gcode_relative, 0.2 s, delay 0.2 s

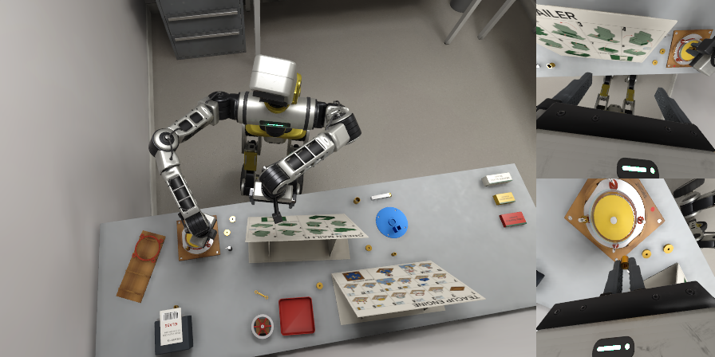R 534 -212 129, -1 1 -100, -96 27 1, 12. L 449 19 362, 0 0 -100, 0 -100 0, 110. Base. Camera 743 21 1329, -36 -2 -93, -10 99 2

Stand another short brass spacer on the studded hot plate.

T1 G91 G1 X2.0 Y-1.2 Z-11.9 A0.0 B0.0 C0.0 S0.2
